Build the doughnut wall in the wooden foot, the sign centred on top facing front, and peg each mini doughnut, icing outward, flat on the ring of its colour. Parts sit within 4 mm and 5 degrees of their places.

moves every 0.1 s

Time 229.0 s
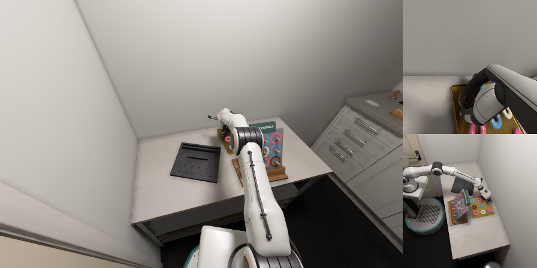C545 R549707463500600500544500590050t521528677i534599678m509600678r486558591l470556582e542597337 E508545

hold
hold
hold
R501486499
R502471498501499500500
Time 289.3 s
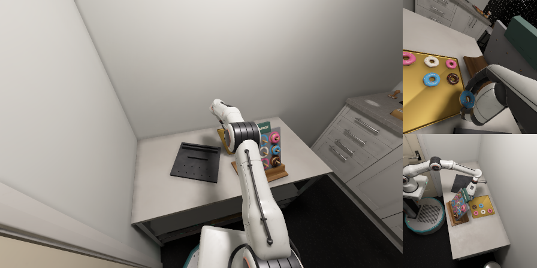C545 R555690419495600500589505455050t521531676i534602678m509602678r486558589l469556581e536589334 E508545

R470465473499502510500
R467469471499502512500
R466470470499503512500i499498500l501500499
R467470468499504512500
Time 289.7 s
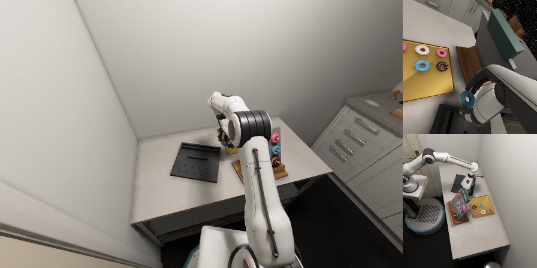C545 R540677407479598501586519452050t521531676i534602678m509602678r486558589l470556581e535570324 E508545

R469471467499504513500
R476469464499506515500t501503500m499498500
R485469462499509515500
R496471461499512515500
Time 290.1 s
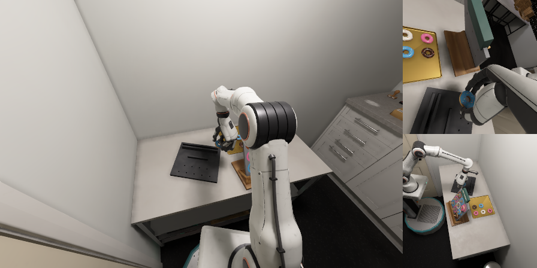C545 R529664393460591505574536443049t522531677i533601678m508601678r486558589l470556580e538555311 E508545

R506475463499513514500
R515479467499514513500
R521482469499515511500
R526485471499516510500
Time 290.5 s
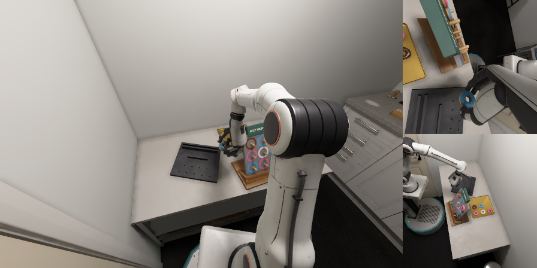C545 R535655380447583516553547429048t522531677i533601678m508601678r486558589l470556580e545544296 E508545

R529487473499517509500t499502499m500499499
R531488475500517509500
R531489476500517508500
R531490478500517507500
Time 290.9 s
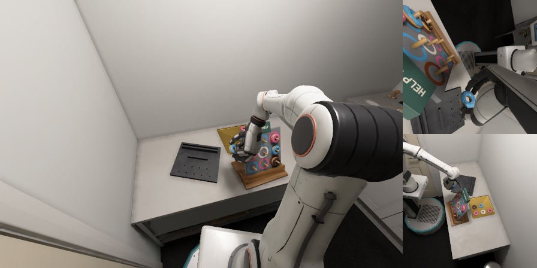C545 R547650370443576532526553419048t521531676i533601678m508601678r486558589l470556580e551538284 E508545

R530492481501517506500
R530493483502516506500
R530493484502517506500
R530493486502517506500
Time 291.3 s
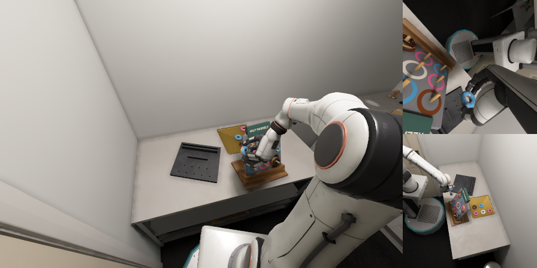C545 R560647364446569549499557418048t521532676i533601678m508601678r486558589l470556580e553536274 E508545

R530494489502517506500
R531495492503517505500
R532497495503517505500
R534498500503517505500
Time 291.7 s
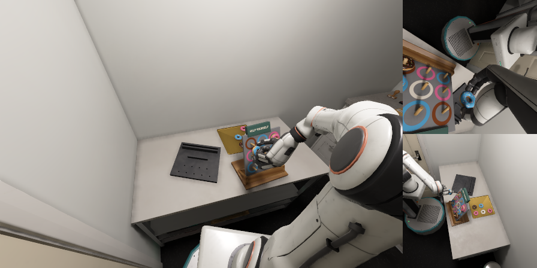C545 R574645363455562564473560424048t521532676i533601678m508601678r486558589l470556580e556535270 E508545

R536499505504517506500
R537500510505516506500
R538502514505516505500
R531506519504513504500
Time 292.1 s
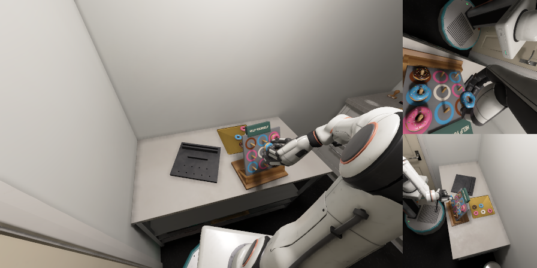C545 R591645368467554577451561437048t521532676i533601678m508601678r486558589l470556580e562537272 E508545

R521509522504510503500
R509510521503506502500
R500508516501503500500
R496506512
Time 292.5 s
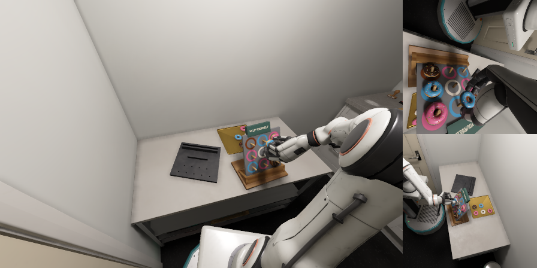C545 R595649377472551581445560442048t521532676i533601678m508601677r486558589l470556580e567540278 E508545

R496504508
hold
hold
R499499499
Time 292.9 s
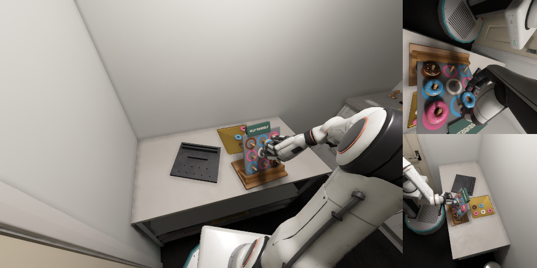C545 R594650379472551581445561443048t521532676i533601678m508601677r486558589l470556580e568540279 E508545

R499499499501500500500
hold
hold
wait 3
R499500500
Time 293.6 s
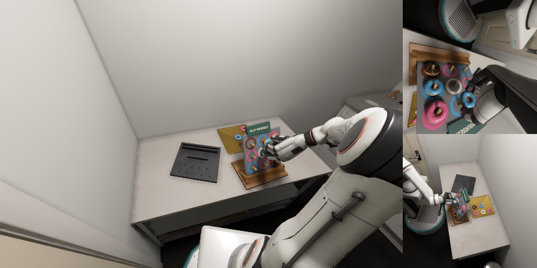C545 R594650379472551582445561443048t521532676i533601678m508601677r486558589l470556580e568540279 E508545

hold
hold
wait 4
R501499503499500500500
R502500507
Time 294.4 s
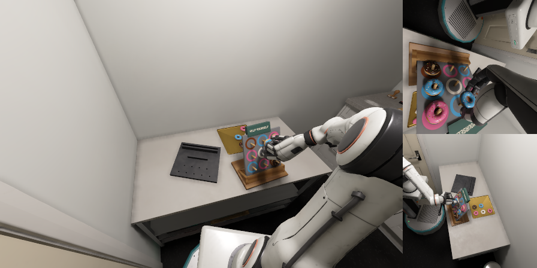C545 R594650379472551581445561443048t521532676i533601678m508601677r486558589l470556580e568540280 E508545

R500503509499501500500
R498505509
R496506509
R496506510
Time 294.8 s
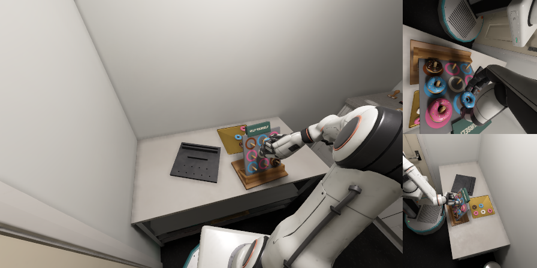C545 R594652384473552581445560442048t521532676i533601678m508601677r486558589l470556580e569542283 E508545

R496506509
R496506508
R497504506
R498502504
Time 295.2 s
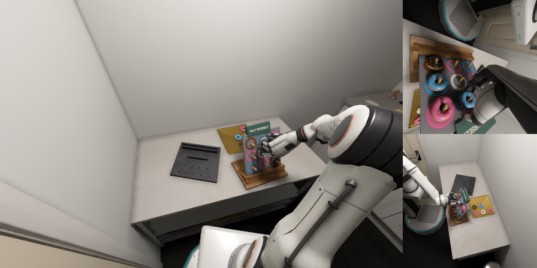C545 R592655388473552581445560443048t521532676i533601678m508601677r486558589l470556580e570543286 E508545

R499502501
R499501500
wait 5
Rt500501500
Rt500501500m500499500
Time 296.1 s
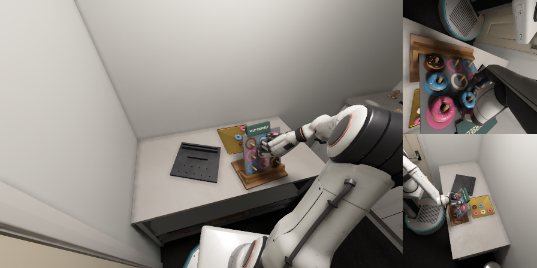C545 R592656388473552581445560443048t521532676i533601678m508601677r486558589l470556580e570544287 E508545

Rt500499500i500501500m500501500
Rt500498500i500502500m500502500
Rt500497500i500503500m500503500
Rt500497500i500504500m500503500
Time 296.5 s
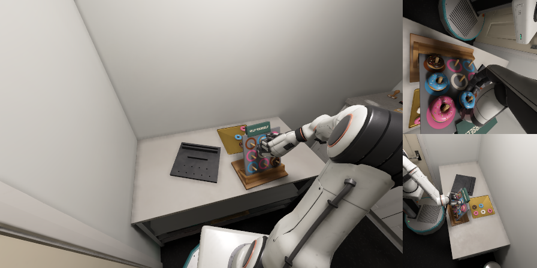C545 R592656388473552581445561443053t521529676i533603678m508604678r486558589l470556580e570544287 E508545

Rt500496500i500508500m500505500r500500502l500500502
Rt500496500i500508500r500500503
Rr500500503l500500503
Ri500503500r500500502
Rr500499502l501500502
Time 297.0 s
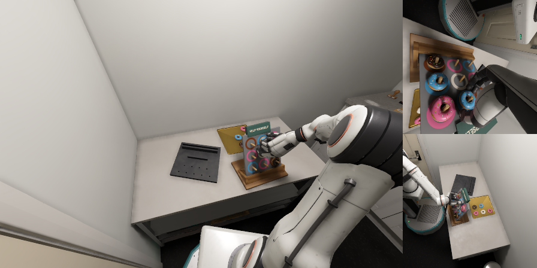C545 R592656388473552581445560443063t521525676i533611678m508608678r486558592l469556584e570544287 E508545

Ri501501500
Ri501500500
Ri501499500
R502496494
R505489483i500498500
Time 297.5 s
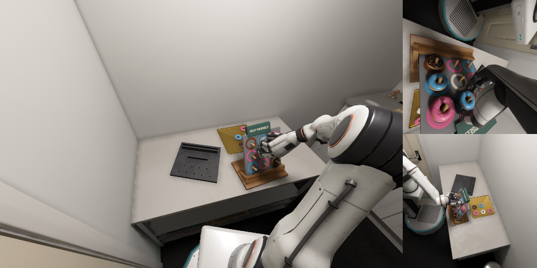C545 R593655386473552581445560443063t521525676i534611678m508608678r486557593l470556585e570543286 E508545

R503484471499498500500
R494484462498495499500i499498500
R481491460496492498500
R466500465494488497500
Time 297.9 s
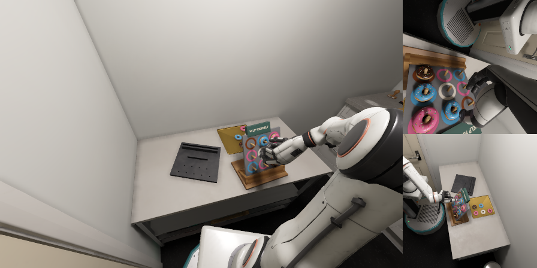C545 R588650371467555577451559436062t521525676i533609678m508608678r486557593l470556585e565538277 E508545

R456508472492485496500
R453511474491484496500
R454510474492483496500
R454509474493482496500
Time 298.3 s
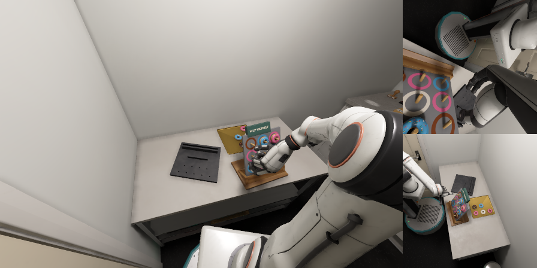C545 R568655359455566561472554421062t521525676i533608678m508608678r486557593l470556585e557536272 E508545

R457509476493481496500
R459509478493481496500
R461509481494481496500
R464508485495481496500
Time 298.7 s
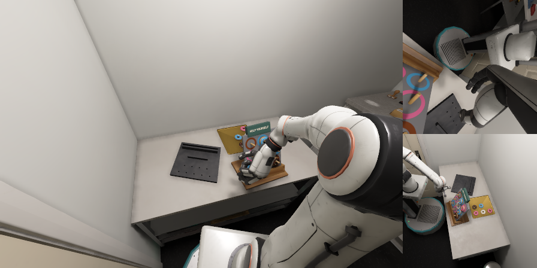C545 R551659349446573541499548412062t521525676i533608678m508608678r486557593l470556585e552535271 E508545

R466509488495481496500
R469508492495482496500
R471508495496481496500
R473508499497481496500
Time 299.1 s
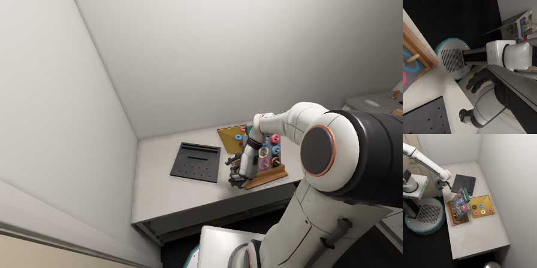C545 R537663345443579520527542413062t521525676i533608678m508608678r486557593l470556585e549535275 E508545

R474509502498482495500
R475509506498482495500
R475509510499482494500
R477510516500482494500
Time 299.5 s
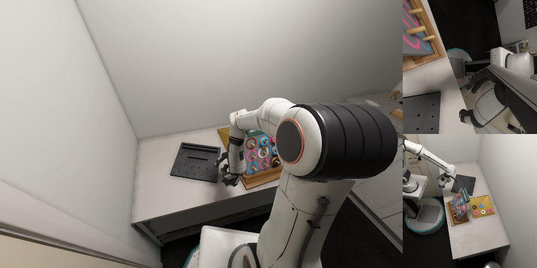C545 R527667348447585503553536423062t521525676i533608678m508608678r486557593l470556585e544538283 E508545

R479511524501482494500
R481512534502483493500
R484513543504485492500
R490513548505488493500
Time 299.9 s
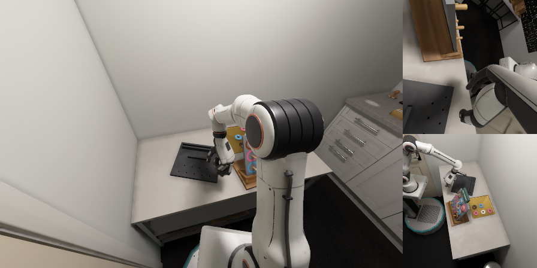C545 R520673363457590493574530440062t521525676i533608678m508608678r486557593l470556585e537545297 E508545

R497512552506490493500
R504511553507492493500
R510510552507493493500
R516509550507495492500
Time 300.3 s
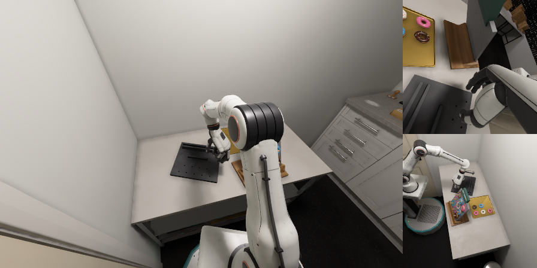C545 R522679386469595494584525452062t521525676i533608678m508608678r486557593l470556585e532556311 E508545

R523508548508496492500
R530507544507497492500
R537506540506498491500
R543505536506499491500
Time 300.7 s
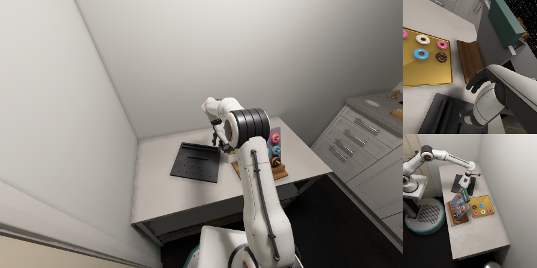C545 R536683405481598500589517458062t521525676i533608678m508608678r486557593l470556585e532567321 E508545

R546504531506500491500
R549502527505502491500
R550502524505502491500
R552502524505502491500
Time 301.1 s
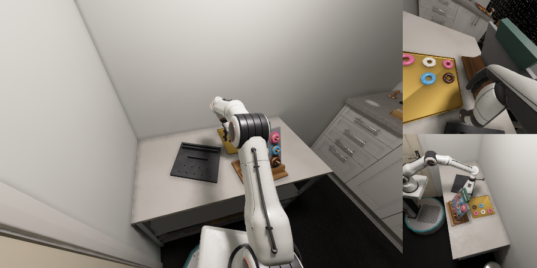C545 R556685417494600506590508458062t521525676i533608678m508608678r486557593l470556585e536575327 E508545

R552502523504502491500
R552503523504502491500
R546508520504502492500
R535517514504501493500
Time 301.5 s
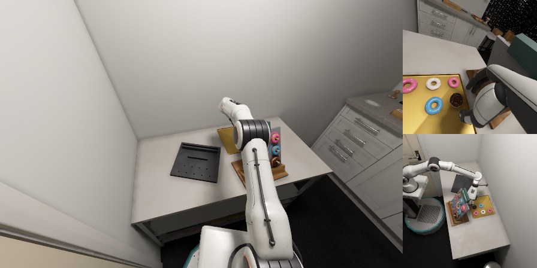C545 R576688427505599510590500456062t521525676i533608678m508608678r486557593l470556585e542585333 E508545

R523523508503501495500
R511522503
R505517500
R502512499
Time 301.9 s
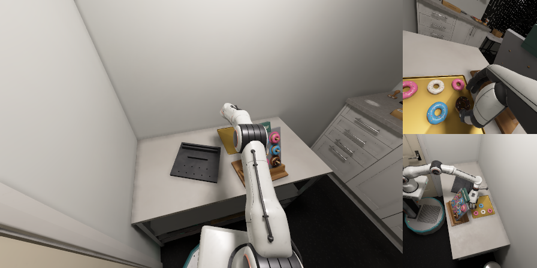C545 R580697429508599511590498456062t521525676i533608678m508608678r486557593l470556585e544593336 E508545

R501506499
R501502499
hold
hold
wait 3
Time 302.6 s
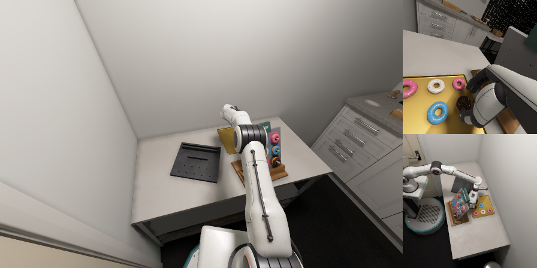C545 R580698429508599512590498456062t521525676i533608678m508608678r486557593l470556585e544594336 E508545

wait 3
R499503498
R498507497
R498511497
R500513498
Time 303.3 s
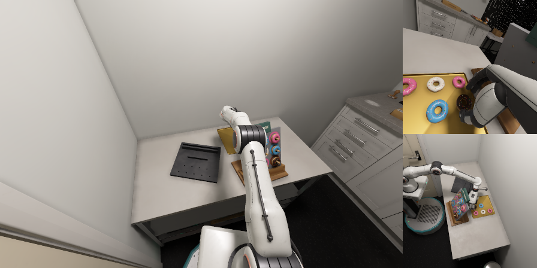C545 R580701428508599512590498456062t521525676i533608678m508608678r486557593l470556585e543595337 E508545

R500513499
R500510499
R500507499
R501505499
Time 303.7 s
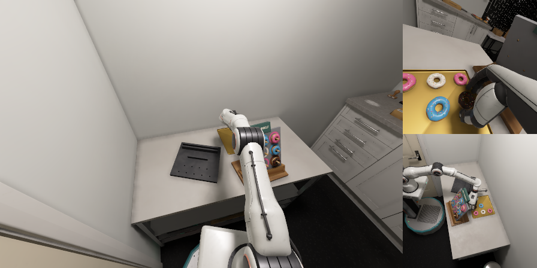C545 R580706428508599512590498456062t521525676i533608678m508608678r486557593l470556585e543598338 E508545

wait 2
Rm501501501
hold
Rm501502501
hold
Rt500502500i500497500m500498500
Rt500504500i500495500m500495500
R500501499i500495500
